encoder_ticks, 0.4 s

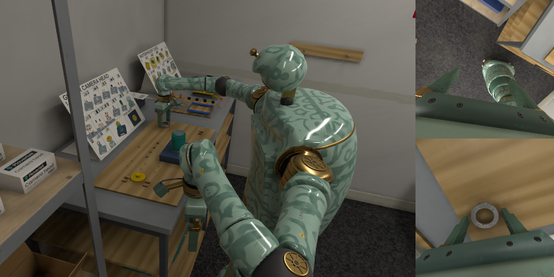R joints 76 67 -68 67 115 -106 -125, 505 -551 890, -1 0 -100, 38 93 -1, 73. L joints 108 70 -85 138 143 -119 108, 341 271 1021, 0 0 -100, -1 -100 0, 110. Torso joints 287. Base. Camera 359 801 1586, -5 -87 -50, -100 2 8
2913,2807,1280,2816,3354,840,625,73,3281,2849,1085,3619,3671,691,3282,110,287,0,0,2048

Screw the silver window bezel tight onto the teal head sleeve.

2917,2807,1280,2817,3357,832,629,48,3281,2850,1085,3619,3671,691,3282,110,287,0,0,2048
